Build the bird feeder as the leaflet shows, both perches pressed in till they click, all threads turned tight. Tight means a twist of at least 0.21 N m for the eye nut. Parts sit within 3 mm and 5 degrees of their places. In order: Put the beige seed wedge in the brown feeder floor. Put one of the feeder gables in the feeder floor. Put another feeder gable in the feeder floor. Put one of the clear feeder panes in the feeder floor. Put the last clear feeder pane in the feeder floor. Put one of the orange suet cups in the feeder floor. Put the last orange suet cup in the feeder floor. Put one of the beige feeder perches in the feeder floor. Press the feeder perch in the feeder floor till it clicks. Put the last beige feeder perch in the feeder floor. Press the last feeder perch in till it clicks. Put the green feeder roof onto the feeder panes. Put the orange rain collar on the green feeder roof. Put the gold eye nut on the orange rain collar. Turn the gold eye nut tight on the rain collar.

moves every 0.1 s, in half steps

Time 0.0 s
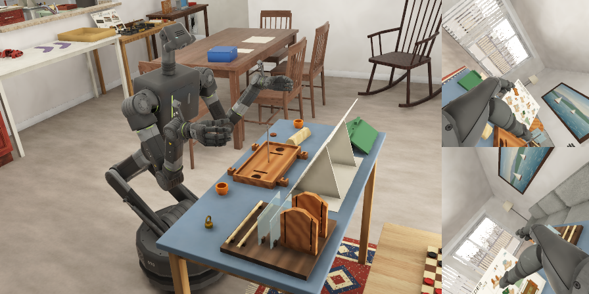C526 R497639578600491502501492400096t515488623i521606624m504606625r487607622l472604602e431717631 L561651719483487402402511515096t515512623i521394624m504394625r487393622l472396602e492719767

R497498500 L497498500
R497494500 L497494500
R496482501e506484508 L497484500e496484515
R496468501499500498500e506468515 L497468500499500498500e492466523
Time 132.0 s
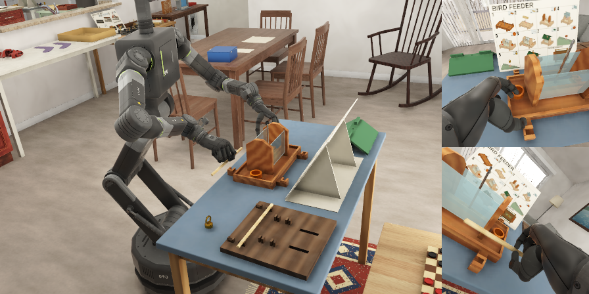C526 R496691607533593481580462454000t518537606i518557608m506545563r490543556l478541551e420625563 L540692668482585450406500533055t515488625i524419626m506418625r490460566l479461560e488657770

R533510616498500499500e587582558
R539512614e588578568
R546516610498498499500e586572577
R551522605e581562582
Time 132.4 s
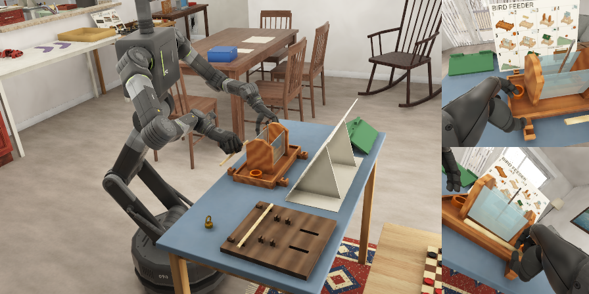C526 R503693626533592480580461454000t518537606i518557608m506545563r490543556l478541551e437640576 L540692668482585450406500533055t515488625i524419626m506418625r490460566l479461560e488657770

R551532595499498496500e568554583
R546538582
R531542554 L498498500
R514538525
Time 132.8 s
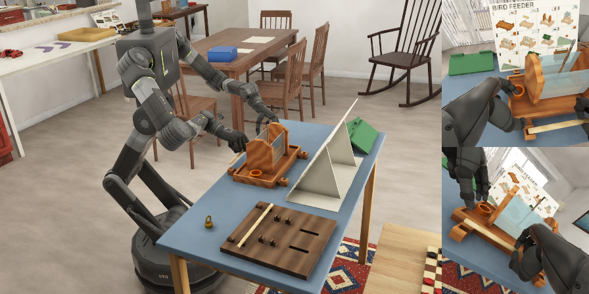C526 R513702642535591479580460455000t518537606i518557608m506545563r490543556l478541551e448650590 L540692668482585450406500533055t515488625i524419626m506418625r490460566l479461560e488657770

R503524505
hold
R498500500
hold
hold
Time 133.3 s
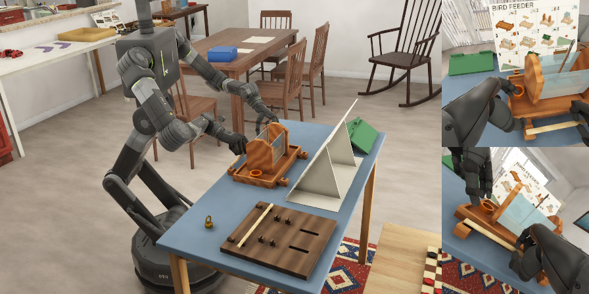C526 R513704643535591480580460455000t518537606i518557608m506545563r490543556l478541551e448651592 L540692668482585450406500533055t515488625i524419626m506418625r490460566l479461560e488657770

hold
hold
R497498497
hold
hold
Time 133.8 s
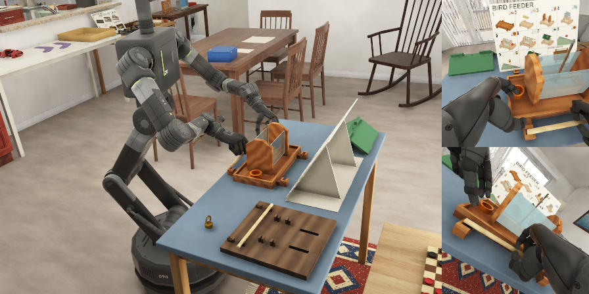C526 R513704642535591480580460455000t518537606i518557608m506545563r490543556l478541551e448651592 L540692668482585450406500533055t515488625i524419626m506418625r490460566l479461560e488657770

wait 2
R500500502501502498500
R500500502505502497500
R500504502
R500506500
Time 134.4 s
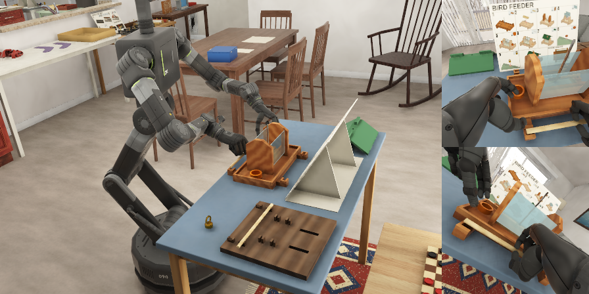C526 R513704642536591482579460453000t518537606i518557608m506545563r490543556l478541551e447651592 L540692668482585450406500533055t515488625i524419626m506418625r490460566l479461560e488657770

R500508500
R498508500
R498508500
R498508500
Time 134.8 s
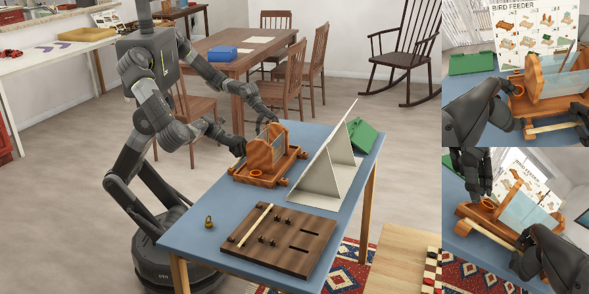C526 R513707642536591482579460453000t518537606i518557608m506545563r490543556l478541551e447652592 L540692668482585450406500533055t515488625i524419626m506418625r490460566l479461560e488657770

R500508500
R498508500e505500503
hold
hold
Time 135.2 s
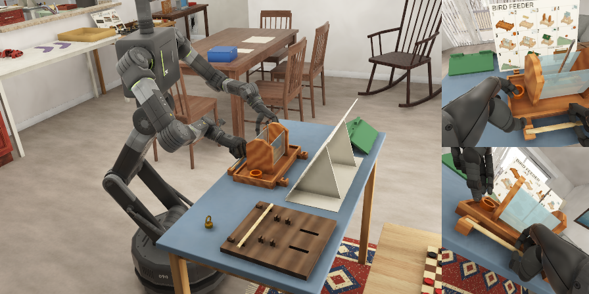C526 R513708642536591482579459453000t517538605i518557608m506545563r490543556l478541551e447652593 L540692668482585450406500533055t515488625i524419626m506418625r490460566l479461560e488657770

hold
Rt501502499i501497498
Rt500499500i500499500
R500498500i500501500
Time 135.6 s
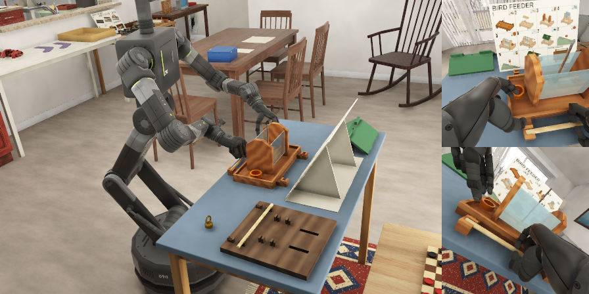C526 R513708642536591482579460453000t518537605i518557608m506545563r490543556l478541551e447652593 L540692668482585450406500533055t515488625i524419626m506418625r490460566l479461560e488657770

Rt500498500i500502500
R498490500503500505500t500498501i500502500
R496484501507500511500t500503499i500496498m500499511r500497510l501498509
R498482500510500518500t501512495i502488494m500499509r500498508l501498507
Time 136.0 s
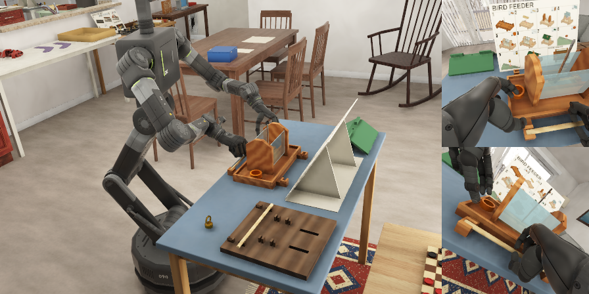C526 R513706643532594484581465452000t518537605i519557607m506543568r490541561l479540555e448651592 L540692668482585450406500533055t515488625i524419626m506418625r490460566l479461560e488657770

R500488500514500525500t503520488i504482488m500500504r500499504l500499503
R501490498515500527500t500498502i500501502m500500504r500500503l500500503
R501490498515500527500t500500503i500499503
R500492500510500518500
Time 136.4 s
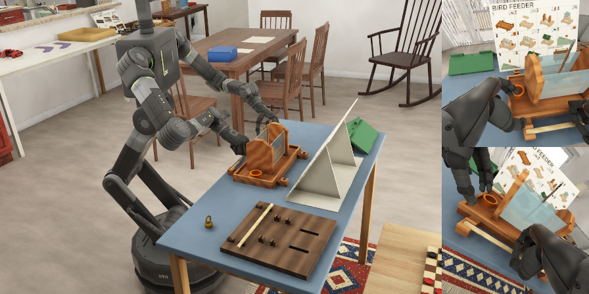C526 R513705643515599494585484450000t518540606i519553607m506543574r490540565l479539559e448648589 L540692668482585450406500533055t515488625i524419626m506418625r490460566l479461560e488657770

Rt500503501i500497501
Rt501507496i501494496m500501499l500500499
Rt500504498i500496498m500500497r500500497l501500497
Rt500502498i500497498m500500497
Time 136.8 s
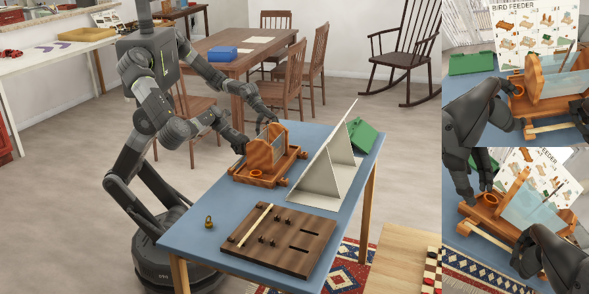C526 R513705643513599495585486450000t518541606i519552608m507543572r490540564l479539558e449648588 L540692668482585450406500533055t515488625i524419626m506418625r490460566l479461560e488657770

R500502500t500502499m500500497r500500497l501500497
R500506500t500502499i500498499m500500497r500500497l500500498
R498512500m500500497r500501498l500501498
R498514500t500502499m500500498
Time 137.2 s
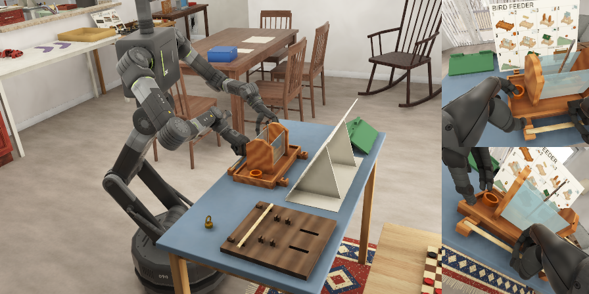C526 R513706643513599495585486449000t517541606i519552607m507543569r490541561l479540555e448648589 L540692668482585450406500533055t515488625i524419626m506418625r490460566l479461560e488657770

R496516501t501505497i501495497
R496520501t503514492i503488492
R496522501t504521486i504481487m500501498r500501498l500500499
R498524500t504521486i504480487m500500497r500501497l500500498
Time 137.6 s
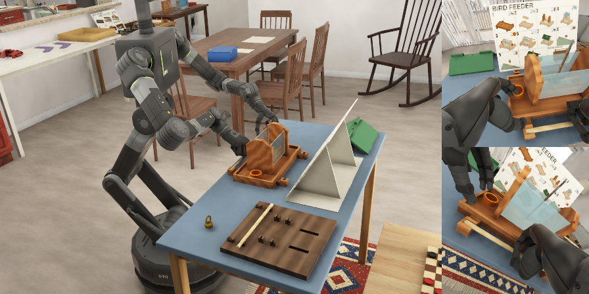C526 R513706643514599495585485449000t517542604i519552606m507544567r490541560l479540554e448648589 L540692668483585450406500533055t515488625i524419626m506418625r490460566l479461560e488657770

R498524500m500500497
R498526500m500500497r500501497l500501498
Rl500501498
Rt504521487m500501498
R498528500
hold
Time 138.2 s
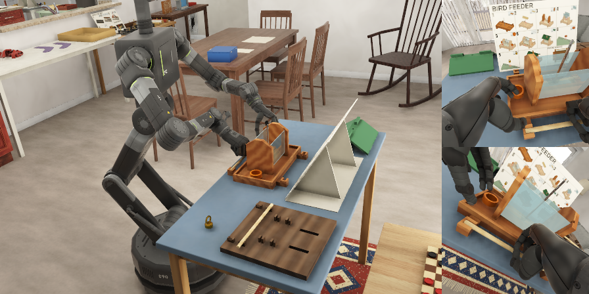C526 R513707643515599495585485449000t517542604i520552605m507545563r490542556l478541551e448649589 L539692668483585450406500533055t515488625i524419626m506418625r490460566l479461560e488657770

hold
hold
R500498500t504519489i504483490m500500501
R498494500t502508495i501493496m500499505r500499504l500500502
Rt501495500i499505500m500498508l500499503
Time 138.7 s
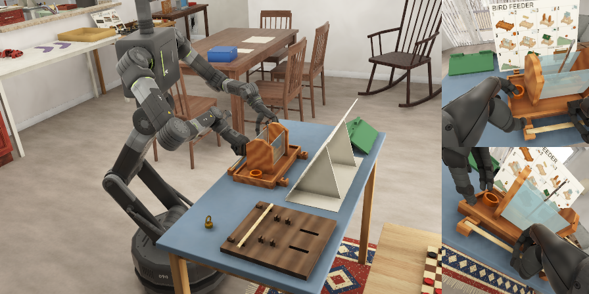C526 R513706643513599495585486449000t517542605i519552606m507544566r490542558l478541552e448648589 L540692668482585450406500533055t515488625i524419626m506418625r490460566l479461560e488657770

Rt501491501i499509501m499499510r500498508l501498507
Rt500491502
Rm500500502r500499505
Rm500500501l500500502
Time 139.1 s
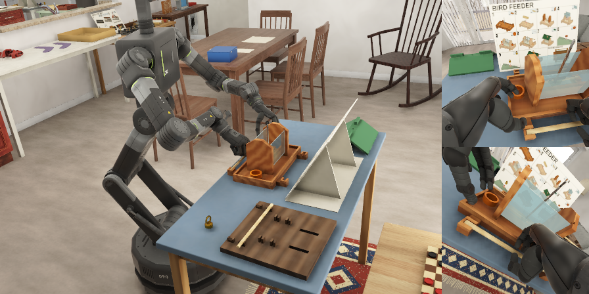C526 R513706643513599495585486450004t517533607i518560608m506543574r490540565l479539559e448649589 L540692668482585450406500533055t515488625i524419626m506418625r490460566l479461560e488657770

R498490500 L500492500
R498476500 L500480500
R484466493 L498460500
R458466479 L498442500
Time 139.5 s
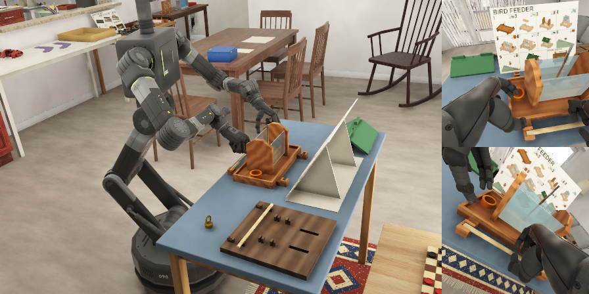C526 R512702643513599495585486450004t517533607i518561608m506543574r490540566l479539559e448648588 L540689668482585450406500533055t515488625i524419626m506418625r490460566l479461560e489656770

R437472459500500502500e458476450 L498430500
R428476437e440464436 L498426499
R436476418501500504500e432448428 L498438500
R449470405e425436425 L500452500
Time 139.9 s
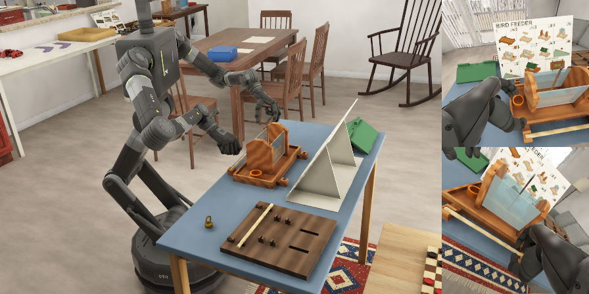C526 R498697629511599496585488450004t517533607i518561608m506543574r490540566l479539559e437641576 L540674668483585450406500533055t515488625i524419626m506418625r490460566l479461560e492653770

R475464401503502503500e431426432 L498472500
R497460398e437422441 L498486500
R518458399501500504500
R533460402
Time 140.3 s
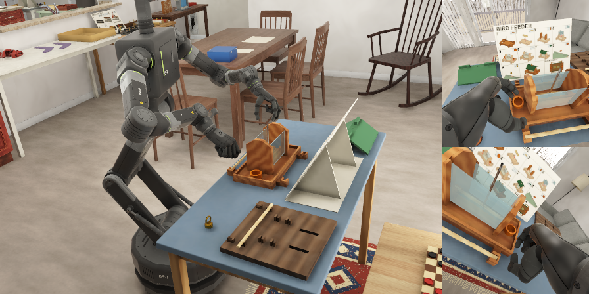C526 R498690609509600497585490449004t517533607i518561608m506543574r490540566l479539559e424626565 L540672668482585450406500533055t515488625i524419626m506418625r490460566l479461560e493652770

R546464407501500504500
R557468411
R561474416500500502500
R559478419500500502500
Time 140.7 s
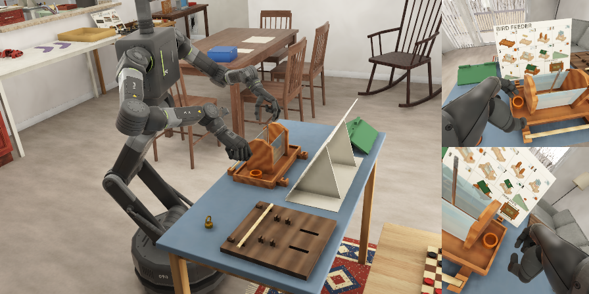C526 R509684592507600497586492449004t517533607i518561608m506543574r490540566l479539559e421618561 L540672668482585450406500533055t515488625i524419626m506418625r490460566l479461560e493652770

R543482430
R526484445
R511488467
R501492485
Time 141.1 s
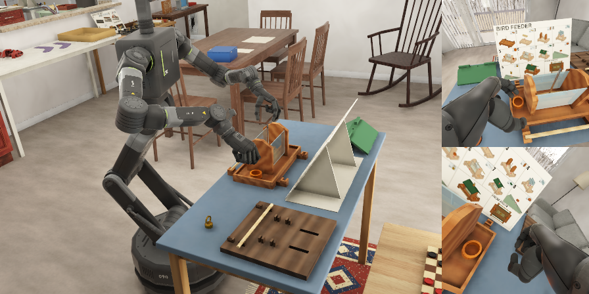C526 R514682582507600498586493449004t517533607i518561608m506543574r490540566l479539559e421615560 L540672668482585450406500533055t515488625i524419626m506418625r490460566l479461560e493652770

hold
R499498502
hold
hold
R499508504e498516500 L500508502e495518495
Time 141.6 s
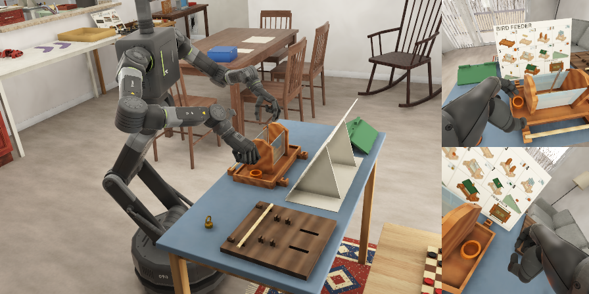C526 R514682581507600497586493449004t517533607i518561608m506543574r490540566l479539559e420615560 L540672668482585450406500533055t515488625i524419626m506418625r490460566l479461560e493652770

R499522504e495544503 L499522502e487542489
R499542502e491570506 L499542502e482564486
R498552500e490582509 L499552502e482572486
R498556500500500500500e492582508 L499556502e485572487
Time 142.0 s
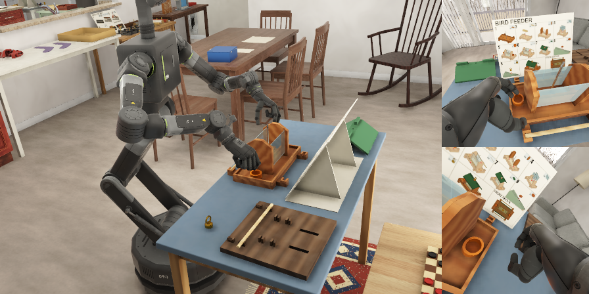C526 R513689581507600498586493449004t517533607i518561608m506543574r490540566l479539559e419627561 L540680668482585450406500533055t515488625i524419626m506418625r490460566l479461560e491662768

R499552502e493576506 L499552502e487568489
R499546504e495570505 L500546502e491564488
R500542502e495566505 L500544502e493562489
R500540502e495568505 L500542502e493562489
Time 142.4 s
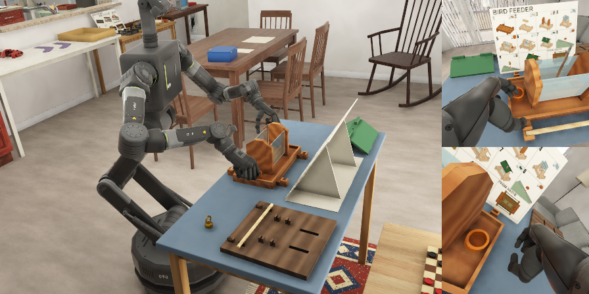C526 R513699582507600498586493449004t517533607i518561608m506543574r490540566l479539559e417641562 L540689668482585450406500533055t515488625i524419626m506418625r490460566l479461560e488675765

R500534502e495568505 L499534502e495562487
R499520502e493560506 L499520502e499552486
R500504502e495538505 L500504502e497530488
hold
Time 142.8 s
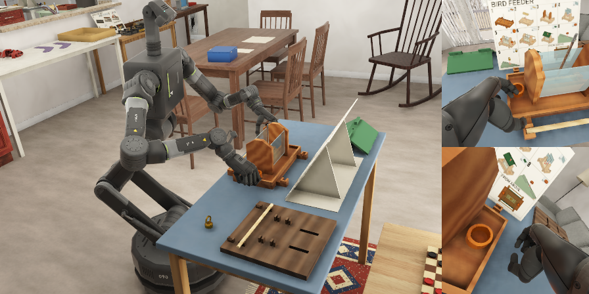C526 R513705581507600498586493449004t517533607i518561608m506543574r490540566l479539559e416652563 L540695668482585450406500533055t515488625i524419626m506418625r490460566l479461560e488685763

hold
hold
hold
R500494484t500498500i499503500
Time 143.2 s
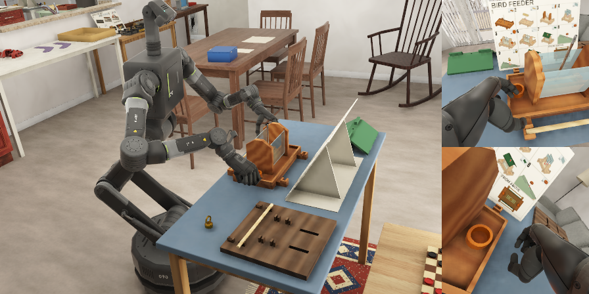C526 R514704582507600498586493449004t517533607i518561608m506543574r490540566l479539559e416652564 L540694668483585450406500533055t515488625i524419626m506418625r490460566l479461560e488685762

R500486465t500496500i499504500
R501480434500500502500i499504500
R501476414
R498474396500502502500
